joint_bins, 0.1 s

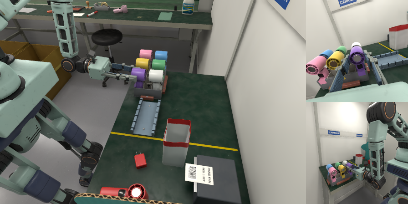R joints -80 66 1 127 -101 88 12, 356 295 915, 100 1 -9, 1 -100 1, 50. Torso joints 398. Base. Camera 555 -301 1362, -14 70 -71, 98 18 -1

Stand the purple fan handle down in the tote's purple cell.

128 128 128 128 128 128 128 114 128 128 128 128
